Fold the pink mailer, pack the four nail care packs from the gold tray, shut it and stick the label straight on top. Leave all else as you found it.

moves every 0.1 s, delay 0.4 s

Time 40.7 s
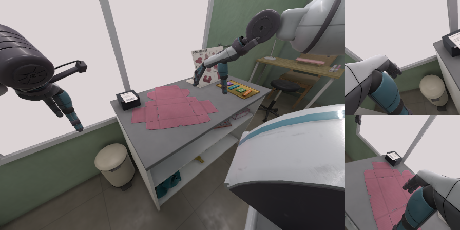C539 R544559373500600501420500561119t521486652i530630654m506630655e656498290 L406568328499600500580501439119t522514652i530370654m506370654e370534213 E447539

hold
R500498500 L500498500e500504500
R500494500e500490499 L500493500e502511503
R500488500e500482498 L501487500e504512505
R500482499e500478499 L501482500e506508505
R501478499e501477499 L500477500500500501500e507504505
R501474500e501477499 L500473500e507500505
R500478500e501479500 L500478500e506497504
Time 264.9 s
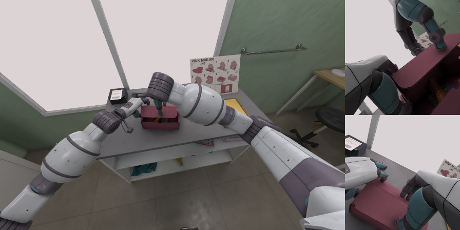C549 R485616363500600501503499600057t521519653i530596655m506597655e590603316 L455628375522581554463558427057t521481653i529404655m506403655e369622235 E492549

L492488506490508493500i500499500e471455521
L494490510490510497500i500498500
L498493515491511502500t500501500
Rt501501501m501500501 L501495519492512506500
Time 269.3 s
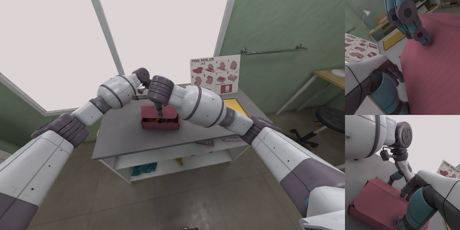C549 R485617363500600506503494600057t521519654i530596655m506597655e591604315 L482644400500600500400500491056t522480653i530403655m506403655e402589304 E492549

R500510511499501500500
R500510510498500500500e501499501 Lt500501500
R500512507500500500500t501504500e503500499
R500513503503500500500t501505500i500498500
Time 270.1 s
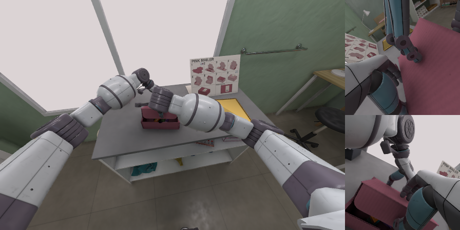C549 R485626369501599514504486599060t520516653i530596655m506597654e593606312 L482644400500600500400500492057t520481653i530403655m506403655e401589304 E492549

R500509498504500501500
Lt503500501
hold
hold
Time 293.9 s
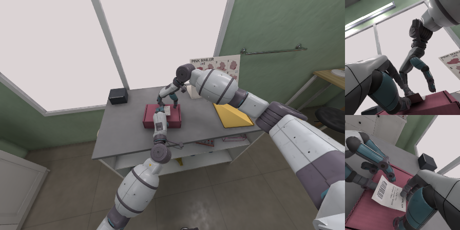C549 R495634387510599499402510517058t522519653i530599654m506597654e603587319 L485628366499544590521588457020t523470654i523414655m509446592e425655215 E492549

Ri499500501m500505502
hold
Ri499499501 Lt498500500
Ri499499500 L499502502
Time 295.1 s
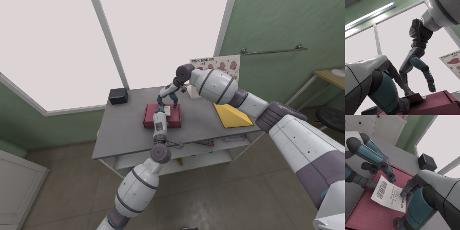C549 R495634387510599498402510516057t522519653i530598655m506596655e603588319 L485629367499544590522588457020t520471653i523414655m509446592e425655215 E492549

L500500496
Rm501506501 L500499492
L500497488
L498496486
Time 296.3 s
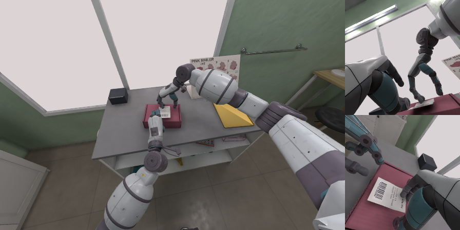C549 R495634387510599498402510517057t522519653i530597655m507597654e603588319 L479622354498545589521588457019t521470653i523414655m509446592e418654205 E492549

L459486499484500500500e453475520
L469489499487500500500e465479516
L480493499492500501500e477484511
Ri500499500 L491498501496499501500e489493506
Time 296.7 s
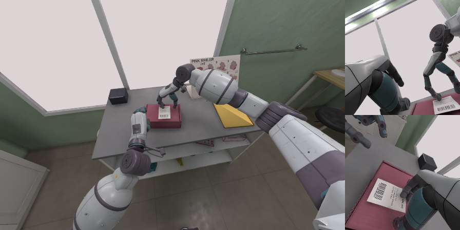C549 R495634387510599499402510517057t522519653i530596655m506597654e603588319 L462613348499558582521580444019t521470653i523414655m509446592e399647206 E492549

Ri500500499m499505502 L498500501
hold
hold
Ri500501501 L500501502
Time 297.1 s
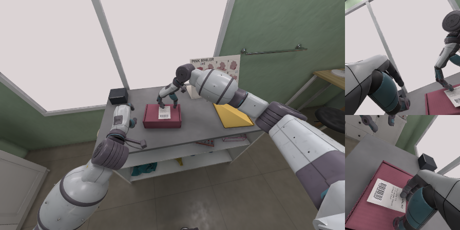C549 R495634387510599499402510516056t522519653i530595655m506597654e603588319 L448608346499572569521568430019t521470653i523414655m509446592e382637213 E492549

Ri500501501
L500501503
Ri500501500
hold
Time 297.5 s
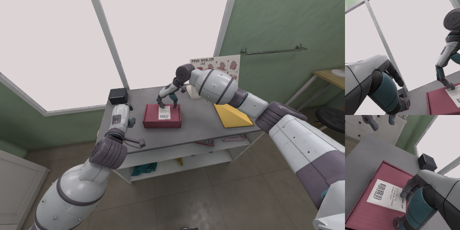C549 R495635387510599499402510516056t522519653i530595654m506597654e603588319 L447608346498572569521568430019t521470653i523414655m509446592e382637213 E492549

Rm498505502
Ri500502500
hold
R502506501
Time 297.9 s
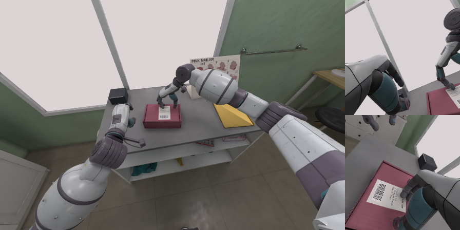C549 R495635387510599499402510516057t522519653i530596654m506597654e603588319 L447608347498572569521568430019t521470653i523414655m509446592e382637213 E492549

R502501501
R502496497m499504502e503493502
R502493489i500499500m500503501
R501494480m501499500
R500498474m501496498
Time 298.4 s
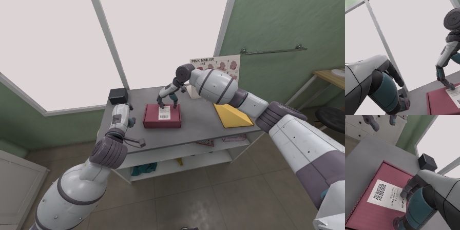C549 R495634386511599499402511516058t522519653i530597654m505598655e603587319 L447608346498572569521568430019t521470653i523414655m509446592e382637213 E492549

R500504478
R501510488
R500513496
R500512500
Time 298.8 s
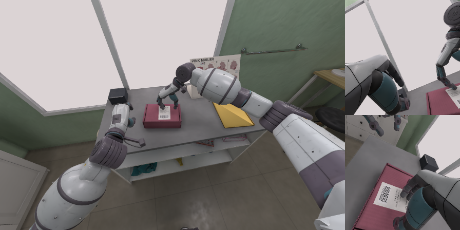C549 R495632380512599498402512517059t522519653i530597654m505600656e606586318 L447608346498572569521568429019t521470653i523414655m509446592e382637213 E492549

R500510500
R501509500i500502501m501501501
R501503500m501502501
R501496499i500503501
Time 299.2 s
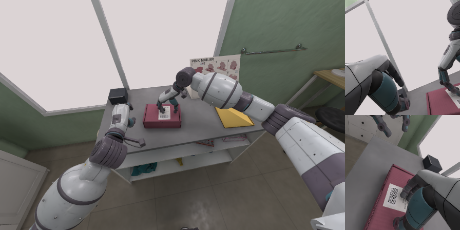C549 R495635375512599498402512517056t522519653i530595654m505596654e608588316 L447608346498572569521568430019t521470653i523414655m509446592e382637213 E492549

R501493492m500502501
R500492483
R500496477i500500499m499500500
R501502478i500499500m500499500e509499495
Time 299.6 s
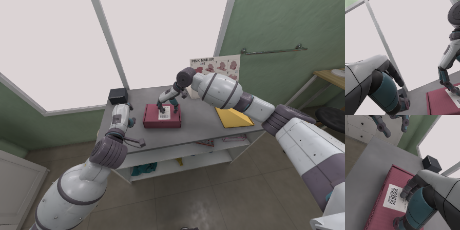C549 R495635375511599498402511517056t522519653i530596655m506596654e609588316 L447608346498572569521568429019t521470653i523414655m509446592e382637213 E492549

R501508486
R500512495
R500512499
R500509500m500501500
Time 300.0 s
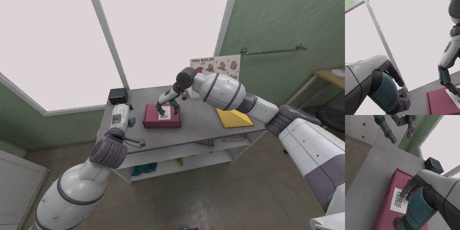C549 R495632368512599498402512517057t522519653i530597654m506597655e611588315 L447608346498572569521568430019t521470653i523414655m509446592e382637213 E492549

R501510500i500502500
Rm500503500
Rm500503501
Ri501503500
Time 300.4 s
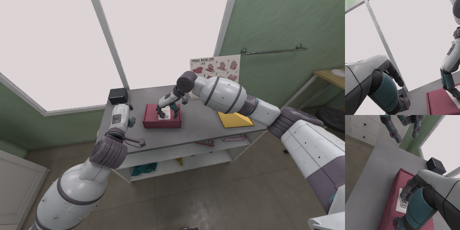C549 R495635366511599498402511517055t522519653i530595655m506595654e613588313 L447608346498572569521568430019t521470653i523414655m509446592e382637213 E492549

Ri501504501m500504501
hold
hold
R501507500i500505501m499504502
R501504500m499504502
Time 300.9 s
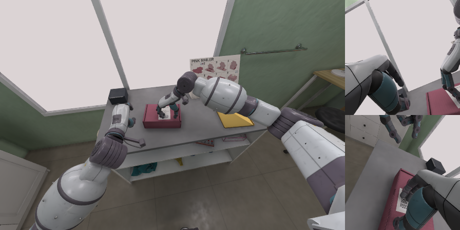C549 R495635366510599499402510517056t522519653i530595654m506596654e613589313 L447608346498572569521568430019t521470653i523414655m509446592e382637213 E492549

R502498500m499504502
R503490500
R510483500500502500500i501500500
R520480499501505502500i500498499m501499499
R531481497501508503500i500497500m501497499
R539482496501510504500
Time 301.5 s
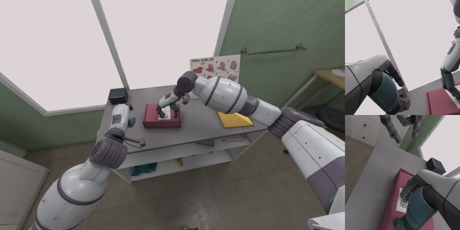C549 R496634365511599498402511516058t522519653i530599655m505597655e613588313 L448608346498572569521568429019t521470653i523414655m509446592e382637213 E492549

R542484495501510505500i500499500e542486471
R541484495501510505500e541484470
R534486497501508504500e532486475
R523492498500506503500
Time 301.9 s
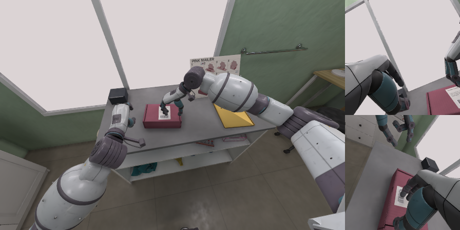C549 R506626364508600499404508525058t522519653i530597655m506598655e626584306 L447608346499572569521568429019t521470653i523414655m509446592e382637213 E492549

R512496499
R504498500
hold
hold
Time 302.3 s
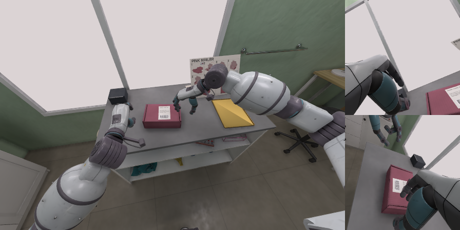C549 R520619363502600500407502537057t522519653i530597655m506597655e638579296 L447608346499572569521568429019t521470653i523414655m509446592e382637213 E492549

R499502501
R493505507500498499500
R485509515499495498500
R475513525499492496500
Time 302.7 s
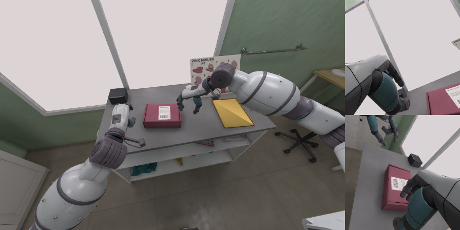C549 R523618362500600500408501540057t522519653i530597655m506597655e641577294 L448608346498572569521568429019t521470653i523414655m509446592e382637213 E492549

R468517532499490495500
R464519534499489494500
R466519533499489495500
R473517525499492496500
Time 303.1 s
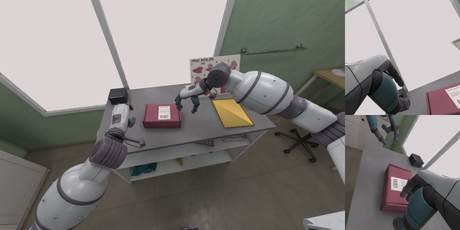C549 R520620366502600499407502536057t522519653i530597655m506597655e637579298 L447608346498572569521568430019t521470653i523414655m509446592e382637213 E492549

R482517517500495497500
R492515509501497498500
R498515502e497502500
R500511500
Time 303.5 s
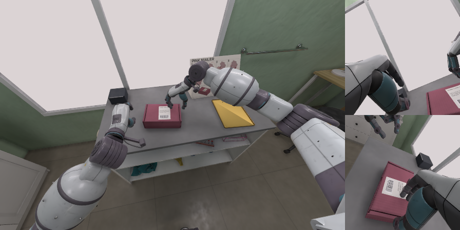C549 R507628380510599497403510521057t522519653i530597655m506597655e616584313 L448608346498572569521568429019t521470653i523414655m509446592e382637213 E492549

R501510500
R501510500
R502510500m499503501
Ri500502501
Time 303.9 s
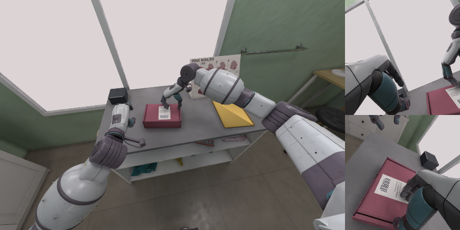C549 R502634385513599498402513516056t522519653i530596654m506595654e608586317 L448608346498572569521568430019t521470653i523414655m509446592e382637213 E492549

Ri500503501m499504501
Rm500505501
Ri500504501m500505501
R502509500t500499500i500505501m500506501
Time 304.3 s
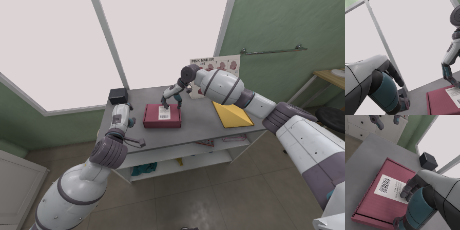C549 R501635385511599499402511516055t522519653i530595654m506594654e609586317 L447608346498572569521568430019t521470653i523414655m509446592e382637213 E492549

R501506500t500495500i499509501m500510501
R502501499t500493500i499513500m500514501
R504492498500501498500i499514500m500513501
R508484496500503499500i500511500m500510501
R519479489501506501500i501500500m500501500
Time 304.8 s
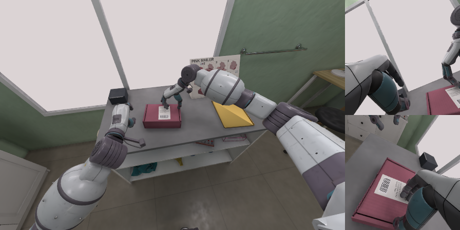C549 R502634385511599498402511516057t522519653i530596655m506597654e609586317 L447608346498572569521568430019t521470653i523414655m509446592e382637213 E492549

R531480481501508503500i501495500m500495500
R540482476501510504500i500494500m500493500
R544482476501512505500i500496500e551487464
R544484475501513505500
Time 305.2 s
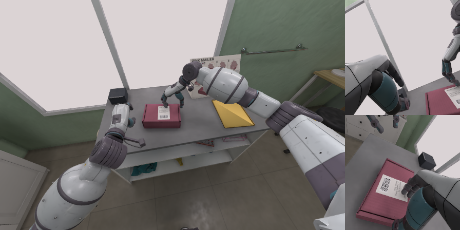C549 R504630383511599498402512519077t522513653i529610655m506611655e611584316 L448608346498572569521568429019t521470653i523414655m509446592e382637213 E492549

R541484476500512504500
R531488481500509503500
R521493488500505502500m500500499
R510497494500502501500
